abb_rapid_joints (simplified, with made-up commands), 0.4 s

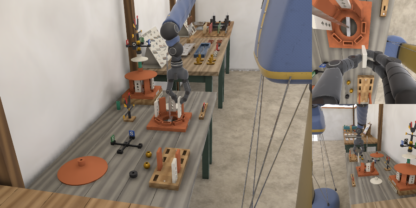R joints 88 49 -118 126 -66 -16 -11, 522 -254 185, -3 1 -100, -100 9 3, 6, tips 0 -14 176, 15 14 178, -15 15 177. Torso joints 842. Base. Camera 326 1248 784, 19 -91 -38, -98 -18 -6
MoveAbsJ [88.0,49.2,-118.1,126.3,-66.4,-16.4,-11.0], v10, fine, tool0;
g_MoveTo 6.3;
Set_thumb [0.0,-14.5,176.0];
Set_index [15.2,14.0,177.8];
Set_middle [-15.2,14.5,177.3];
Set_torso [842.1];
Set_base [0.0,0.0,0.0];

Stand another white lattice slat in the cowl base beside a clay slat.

MoveAbsJ [87.2,58.5,-119.8,124.8,-64.2,-17.6,-21.9], v300, fine, tool0;
g_MoveTo 0.0;
Set_thumb [0.0,3.3,167.9];
Set_index [15.2,0.1,171.9];
Set_middle [-15.2,1.0,171.9];
